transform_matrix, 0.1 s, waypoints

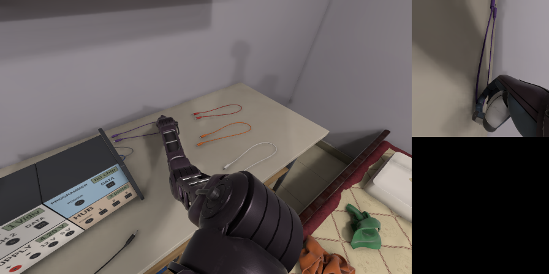R 530 -584 803, -3 -70 -71, 100 -4 0, 0, tips 14 31 90, 16 42 91, 6 37 56, -9 35 49, -18 34 45. Base. Head -65 44. Camera 86 -77 1368, 30 -65 -70, -91 -42 0
matrix: 0.030 0.999 -0.026 0.530 0.708 -0.039 -0.705 -0.584 -0.705 0.003 -0.709 0.803; gripper: 0.000; thumb: 0.014 0.031 0.090; index: 0.016 0.042 0.091; middle: 0.006 0.037 0.056; ring: -0.009 0.035 0.049; little: -0.018 0.034 0.045
base: 0.000 0.000 0.000
head: -1.135 0.777

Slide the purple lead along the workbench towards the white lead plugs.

matrix: -0.036 0.999 0.028 0.468 0.706 0.045 -0.707 -0.541 -0.708 -0.005 -0.707 0.801; thumb: 0.015 0.035 0.089; index: 0.017 0.038 0.089; ring: -0.008 0.034 0.050; little: -0.017 0.033 0.046
head: -1.127 0.773
